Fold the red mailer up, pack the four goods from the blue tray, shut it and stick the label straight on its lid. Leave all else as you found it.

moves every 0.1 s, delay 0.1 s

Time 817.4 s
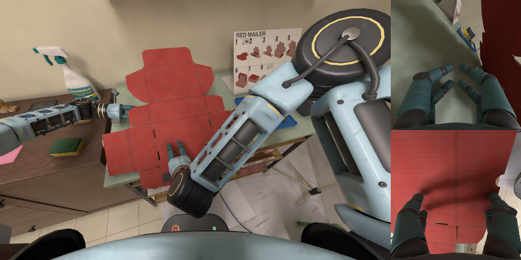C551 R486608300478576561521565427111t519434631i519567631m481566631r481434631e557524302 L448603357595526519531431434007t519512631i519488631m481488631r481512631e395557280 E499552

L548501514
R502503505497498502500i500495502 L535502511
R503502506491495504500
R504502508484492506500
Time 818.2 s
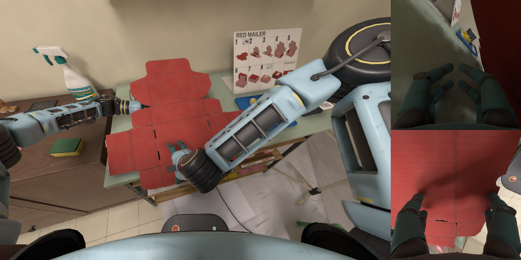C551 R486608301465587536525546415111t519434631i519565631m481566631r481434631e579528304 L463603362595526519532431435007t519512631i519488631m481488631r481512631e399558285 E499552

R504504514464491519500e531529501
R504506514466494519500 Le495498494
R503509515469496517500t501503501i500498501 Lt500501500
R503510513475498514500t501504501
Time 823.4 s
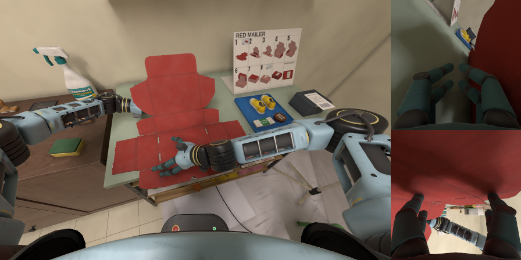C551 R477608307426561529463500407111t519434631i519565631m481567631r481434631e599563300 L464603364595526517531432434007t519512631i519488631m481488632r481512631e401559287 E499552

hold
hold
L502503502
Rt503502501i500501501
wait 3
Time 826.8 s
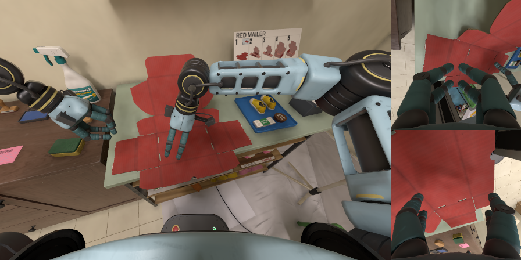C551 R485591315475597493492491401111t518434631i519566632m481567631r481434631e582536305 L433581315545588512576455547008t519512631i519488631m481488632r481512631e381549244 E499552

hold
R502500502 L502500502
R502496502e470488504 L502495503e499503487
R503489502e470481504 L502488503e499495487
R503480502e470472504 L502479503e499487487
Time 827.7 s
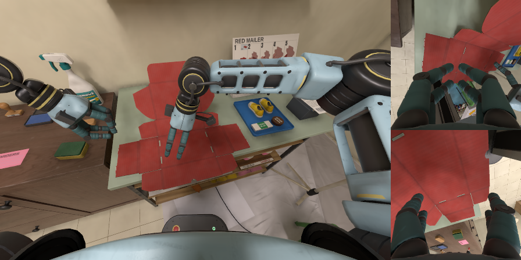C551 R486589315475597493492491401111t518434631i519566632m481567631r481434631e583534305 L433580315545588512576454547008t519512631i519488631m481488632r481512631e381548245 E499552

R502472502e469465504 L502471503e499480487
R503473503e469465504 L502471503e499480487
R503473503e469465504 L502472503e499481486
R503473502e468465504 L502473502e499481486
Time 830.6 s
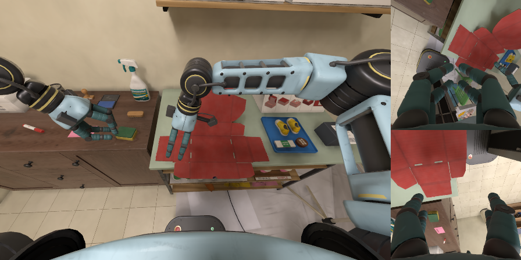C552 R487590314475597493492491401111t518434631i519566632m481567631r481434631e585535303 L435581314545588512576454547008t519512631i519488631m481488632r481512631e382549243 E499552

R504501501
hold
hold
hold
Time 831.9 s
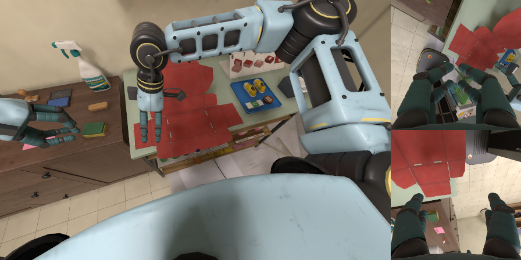C560 R465588309478597486520491402111t518434631i519566632m481567631r481434631e563533327 L415579295541588524559454566008t519512631i519488631m481488632r481512631e384547212 E483561

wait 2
R504502503500502500500 L505501503499499501500t500501500i500498500m500498499r500501500
R512509511500512498500 L520508506496492502500t500513500i500486500m500487499r500513500
R522518522499524495500 L539518510492484505500t500521500i500479500m500479500r500521500
R534528535499537493500 L560528515487475507500
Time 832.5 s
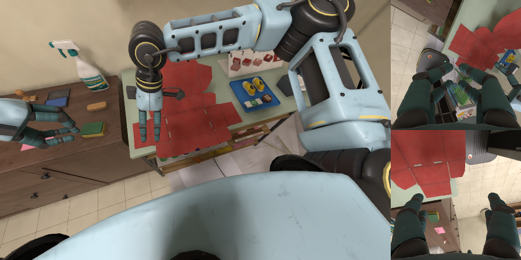C560 R466589310478597487514490402111t518434631i519566632m481567631r481434631e564533328 L417580295539589524557456569020t519518631i519482631m481483631r481517631e384546214 E483561

R542534544499546491500 L575535519483470509500i500488500m500488500
R547538549499551490500 L583539522482466509500e504474564
R548539550499553489500 L586541522481464510500
R548540550499554489500 L586542521481463510500
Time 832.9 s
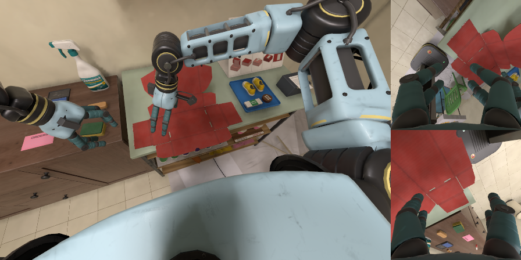C560 R478599323483598495466489407111t518434631i519566632m481567631r481434631e572534327 L438591300524596517535475590049t519533631i519468631m481468631r481533631e386535240 E483561

R548540550499554489500 L586542520483464510500
R548540550499554488500 L586545518495467509500
R547541549499552489500 L584547514509471509500e549496559
R543546544500539492500 L580554504522475510500
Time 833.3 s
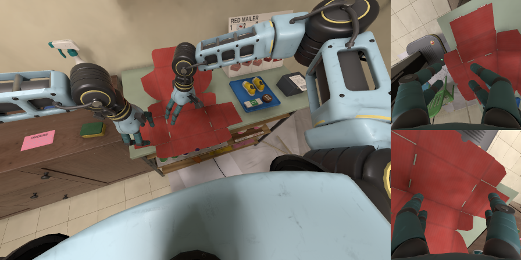C560 R492612339494600499419495441111t518434631i519566632m481567631r481434631e575536327 L464604306508599509500491600050t519533631i519467631m481467631r481533631e406530272 E483561

R537552537500523495500 L575560494530478510500
R526554525 L569568488533481509500
R515551514e468518506 L561571488533484508500
R506544506 L547568493525489504500
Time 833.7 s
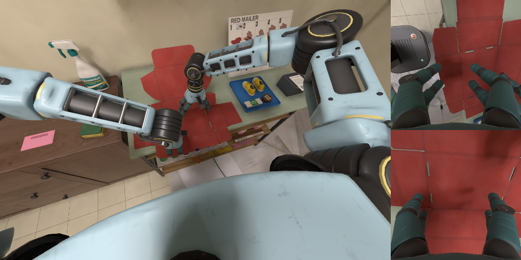C560 R502627350500600499406500466111t518434631i519566632m481567631r481434631e575544328 L485622305490593536480463591050t519533631i519467631m481467631r481533631e437538291 E483561

R501535501 L532560499
R500527500 L518542502
R500522500 L508525503
R502515500 L503512502
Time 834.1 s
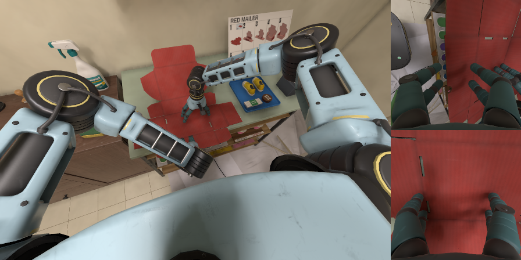C560 R502638351500600500406500466111t518434631i519566632m481567631r481434631e572548329 L495639304484585550474448581050t519533631i519467631m481467631r481533631e451551293 E483561

R502510500m500499500
hold
hold
Rt500502501i500499500
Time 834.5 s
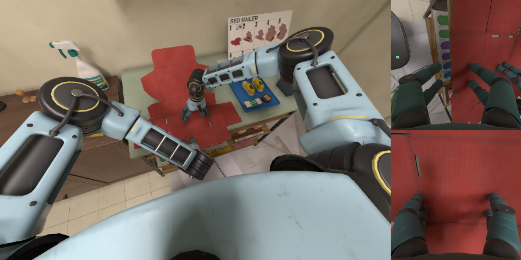C560 R502639351499600500406499466111t518433630i519567631m481566631r481433631e572548330 L496641304485585551474447581050t519533631i519467631m481467631r481533631e451552294 E483561

Rr500502501
L500502504
Ri500499500 L498503510
Rm500499501r500503501 L496503515501500501500
Rt500503501 L496503518
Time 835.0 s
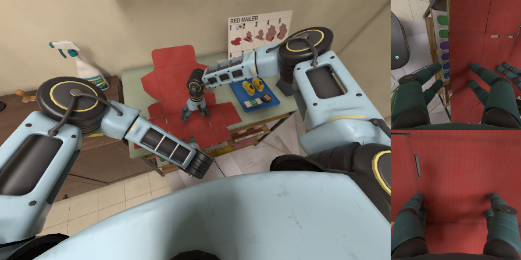C560 R502639352500600500406500466111t518433631i519566631m481567631r481433631e572548330 L495641306485585551475447581050t519533631i519467631m481467631r481533631e450552294 E483561

L496502516500500501500
Rm500498501r500503501 L497498512499500500500e471482498
L498492507497501499500t500499500i500502500m500502500r500498500e468478497
Ri500498501r500504502 L497486505494501497500i500501500m500501500r500499500e461473495
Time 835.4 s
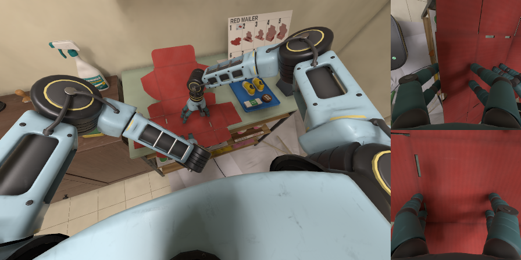C560 R502639351499600500406500466111t519433631i519567630m481567631r481433631e572548330 L494640310485585550474448581050t519533631i519467631m481467631r481533631e449550294 E483561

Rt500503502 L495482505491501496500
L492478508488501494500t500496499i500506499m500506499r500494499
Rm500497501r500504501 L489477512485502491500t500499500i500501500m500501500r500499500
Rt500504501r500504501 L486476517482503489500t500497500i500507499m500507499r500494499
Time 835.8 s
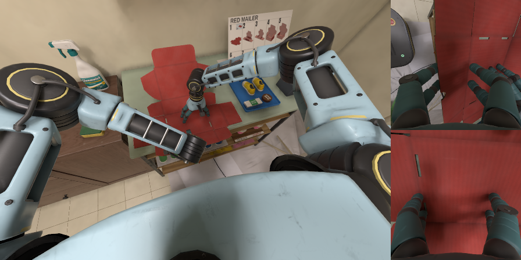C560 R502638352500600500406500466111t519433631i519567631m481567631r481433631e572548330 L492633310491591540473459587046t519530630i519468631m481467631r481530631e440544293 E483561

Ri500497501 L484477521481503487500t500500501i500502500m500502500r500501500
L482480524482502486500m500504500
L482484527484502486500t500499500m500502499r500499500
Rm500496501 L482488529486501487500t500500499m500505500r500501501e440494471
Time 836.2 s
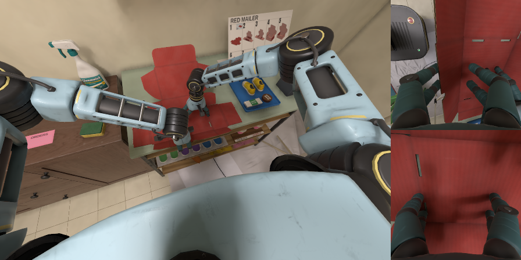C560 R502638352500600500406500467111t519434631i519567630m481567631r481434631e572548330 L487626315505597522471481594046t519530631i519468631m481466632r481530631e426540289 E483561

Ri500496502 L481493529488501488500t500500499i500503500m500506499
L482496529489501489500t500501500m500507499r500501500
Rm500496502r500504502 L483500528491500490500i500504500m500508499
L485502527493500491500m500508499
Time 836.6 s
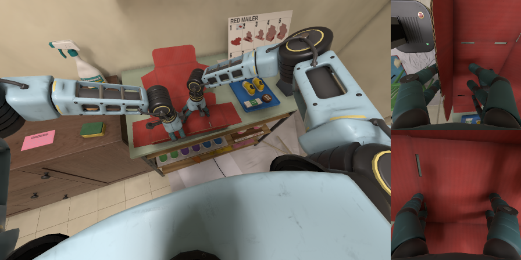C560 R502639352500600500406500466111t519434631i519567631m481567630r481434631e572548330 L482624323518598509471496596046t519530631i519468631m481467631r481530631e419542286 E483561

Ri500495502 L486505525494500493500m500508499
Rm500495502 L487507524495500494500i500504499m500508499
L487509523496500495500
L489510522497500496500i500505499
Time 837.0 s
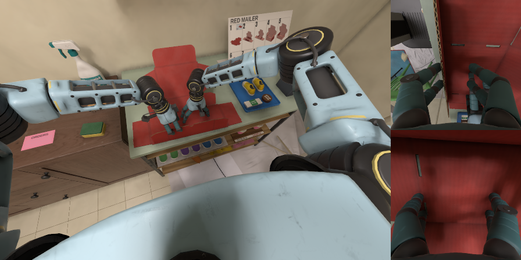C560 R502638352500600500406500466111t519434631i519567631m481567631r481434631e572548330 L478625329525597503471504596046t519531631i519469631m481471631r481530631e417546285 E483561

L491511520498500497500
Ri500495503m500495502 L493513517
Ri500494503 L495513516
L496511512m500501500
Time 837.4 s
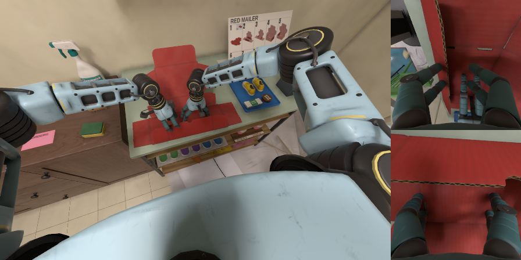C560 R502638352499600500406500466111t519434631i519567631m481566631r481434631e572548330 L476628334528596502471507595046t519531631i519468631m481474630r481530631e418550285 E483561

Ri500494502 L498507507i500506499m500498500
L500500499m500496500
Rt499503502i500494502m500495502 L504495491501500501500
Rr500505502 L508491483502500503500i500507499
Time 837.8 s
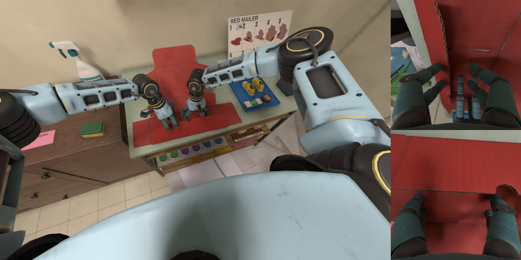C560 R502638352499600500406500466111t519434631i519567631m481566631r481433631e572548330 L476628334528596502471507595046t519531631i519469631m481472630r481530631e417550285 E483561

Ri500494502 L512490477504500505500
L516493474505500507500i500506500m500499501
L518496472505500509500r500501500
L520500472507500511500i500503500e488475490
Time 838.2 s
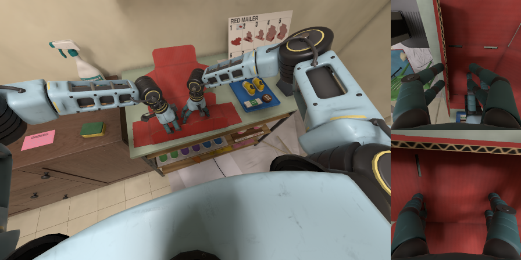C560 R502638352500600500406500467111t518433631i519566631m481566631r481434631e572548330 L480625326522597507470500595041t519531631i519473631m481470631r481530631e417544285 E483561

Rt500504501 L520503473509500512500m500499500e492475492
L519506475510500510500i500500501e494478493
L515507479508500508500i500498500
L510506487505500505500i500496500
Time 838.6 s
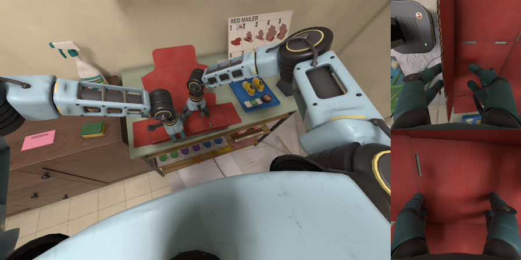C560 R502639352500600500406500466111t519434631i519566631m481566631r481434631e572548330 L485625318511598517471487595041t519531631i519474631m481469631r481531631e423539287 E483561

Ri500494502 L505505494i500496500
hold
L501503502500500501500
Rr500506502
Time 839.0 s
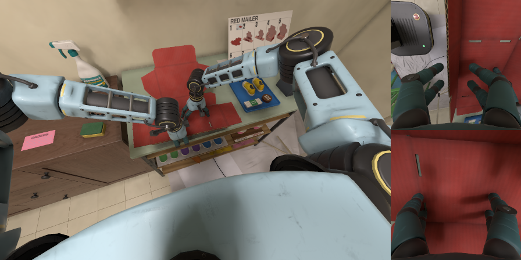C560 R502639352500600500406500466111t519434631i519566631m481566631r481434631e572548329 L486626316509598519471484594044t519531631i519470631m481469631r481531631e425539288 E483561

hold
L498502501t500503500i500497500m500498500r500502500
L487501495499500499500
Ri500493502 L474500489499501497500t500502500r500502500
Rt500504501 L458499484499501495500
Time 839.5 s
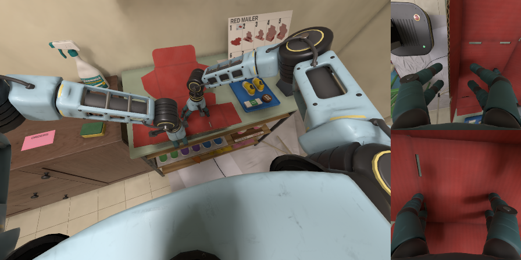C560 R502639352500600500406500466111t519434631i519566631m481566631r481434631e572548329 L483626314510598519471485594049t519533631i519468631m481468631r481532631e421538286 E483561

L447500482498501494500
L439503484498501493500e419497427
L437506488497502493500e421507418
L436510492498502492500e428517412
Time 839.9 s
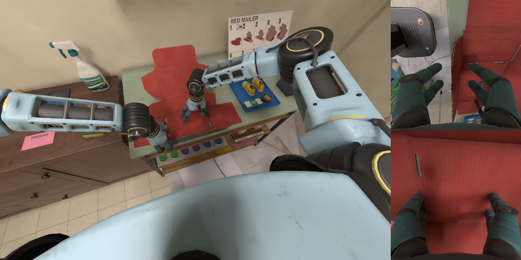C560 R502639352499600501406500466111t519434631i519566631m481566631r481434631e572548330 L466626309518597517471488595049t519533631i519467631m481468631r481532631e403537273 E483561

Ri500493503 L438514496498502493500e438529412
L451521500498501494500e454529427
L470526505498501495500
L494526511
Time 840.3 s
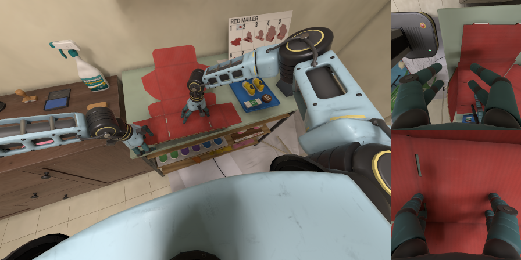C560 R502639352499600501406500466111t519434631i519566631m481566631r481434631e573548330 L450630308527595515472492596049t519533631i519467631m481468631r481532631e391545258 E483561

Rm500495502 L511521516
Rt499503502 L513512522499500500500
L507504527
L500499530498500500500
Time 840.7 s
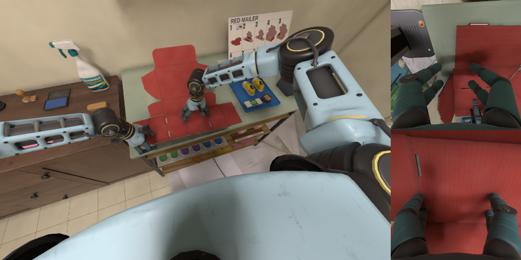C560 R502638352499600500406500466111t518434631i519566631m481566631r481434631e572548330 L451635313528595514473494596049t519533631i519467631m481468631r481532631e394548263 E483561

L499497532497500500500
L505494533496500499500
Rt500504501 L511492534496499499500
L520491532497499499500
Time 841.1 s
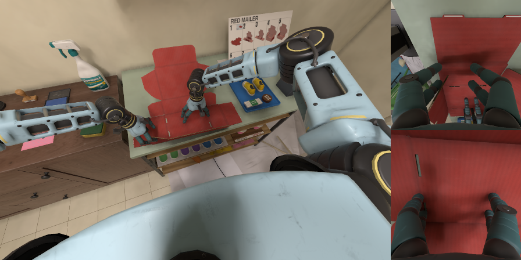C560 R502638352500600500406500466111t518434631i519566631m481566631r481434631e572548330 L452633323529595510473498596049t519533631i519467631m481466631r481532631e398548269 E483561

L527494530
L532499526498500501500m500502500
L536504522498500503500e513501513
L538508516498500507500e516497514
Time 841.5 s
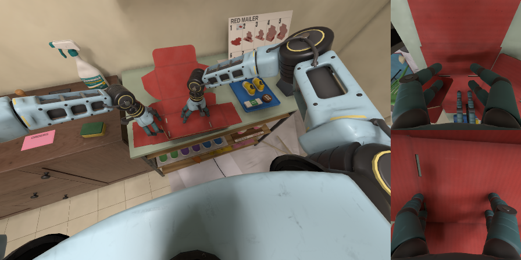C560 R502638352499600500406500466111t518434631i519566631m481566631r481434631e572548330 L460631331528596508473500596049t519533631i519467631m481467631r481532631e406549277 E483561

Rt500503501 L538511510498500510500
L535512503498500511500
Rm500495501 L530512498498499510500
L524512495498499508500
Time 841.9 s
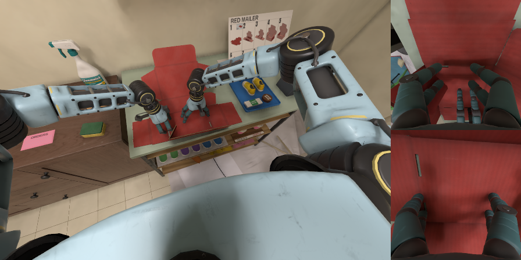C560 R502638351499600500406500466111t518434631i519566631m481566631r481434631e572548329 L471634333518598505473500596049t519533631i519467631m481468631r481532631e418548285 E483561

L518511495498500506500
L511508496499500504500m500499500
Rm500495502 L505504499
L494498505501500498500m500498500
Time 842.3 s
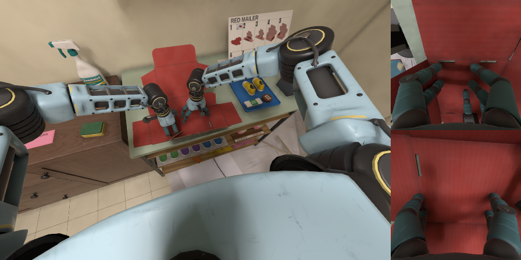C560 R502638351500600500406500466111t518434631i519566631m481566631r481434631e572548329 L475636331513599504472500596049t519533631i519467631m481468631r481532631e423549288 E483561

L483493509502500494500
L472490510502500490500
L464490505503500488500m500498500
L457491496503500489500m500498500
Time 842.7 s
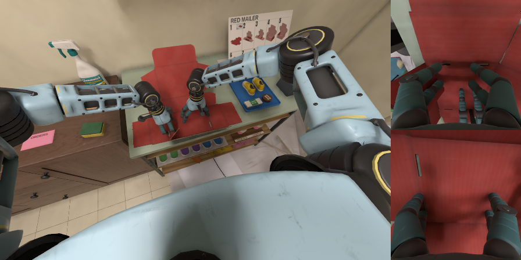C560 R502638351500600500406500466111t518434631i519566631m481566631r481434631e572548329 L468633333522597506472500596049t519533631i519467631m481467631r481532631e415548283 E483561

Ri500493503 L452492488502500491500m500499500
L452493489499500494500
Rt501503502 L454495495494500496500
Rm500495503 L453496506490500497500
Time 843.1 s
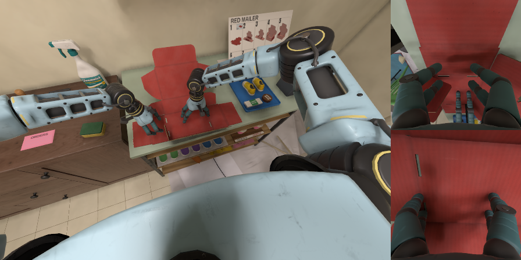C560 R502638352499600500406500466111t519434631i519566631m481566631r481434631e572548330 L453630330530595507472501596049t519533631i519467631m481467631r481532631e402548273 E483561

L453498518488500497500
L457500532487500497500
R504510499t500503501 L466502544487500497500
L477504547488500497500
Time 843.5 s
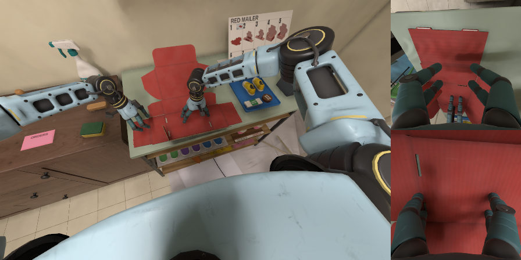C560 R502638352499600500406499466111t519434632i519566632m481566632r481434631e573548330 L439629337533594495473515595049t519533631i519467631m481467631r481532631e404552275 E483561

Rm500496501 L488505543491500497500
Ri500493502 L505510533494500498500
L520515523
Rt499503501 L523515514
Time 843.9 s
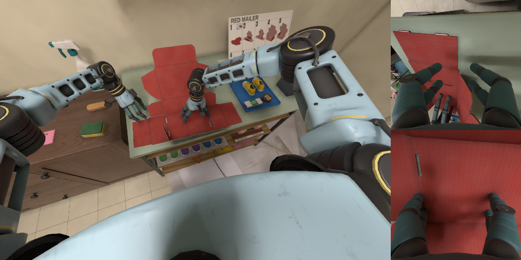C560 R502638351499600500406500466111t519434631i519566631m481566631r481434631e572548329 L438631348536592486474524593049t519533631i519467631m481467631r481532631e419558285 E483561

hold
Rm500496501
hold
Rr500505502
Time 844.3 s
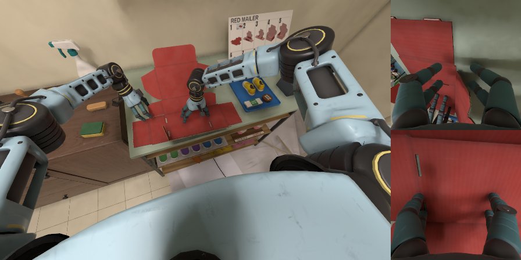C560 R502638351500600500406500466111t518434631i519566631m481566631r481434631e572548329 L441633350536592486473524593049t519533631i519467631m481467631r481532631e423560287 E483561

Rt500503501i500494502
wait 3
L501502500
hold
hold
Rm500496502
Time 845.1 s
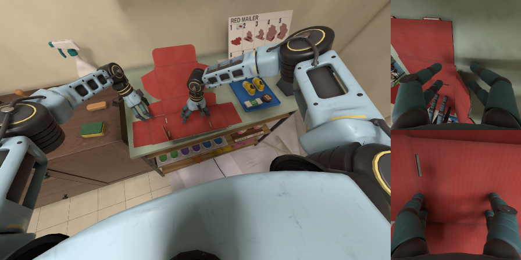C560 R502638351500600500406500466111t518434631i519566631m481566631r481434631e572548329 L441634349536592487473524593049t519533631i519467631m481467631r481532631e422560287 E483561

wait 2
L504502490502500501500
L507502479504500502500e452485473
L510500472507500502500e443480465
L513496472509500503500e447476463
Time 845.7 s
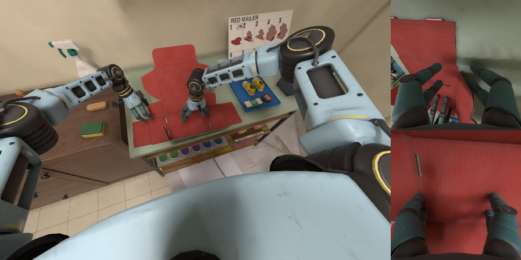C560 R502638351500600500406500466111t518434631i519566631m481566631r481434631e572548329 L442634346534593489473521594049t519533631i519467631m481467631r481533631e414557283 E483561

Rt500503501 L518492475512500503500e453479465
Rt500503500 L523490479513500503500e459478466
L529488484512500503500e468482471
L533490488511500503500t500506500i500494500m500494500r500506500e476486477
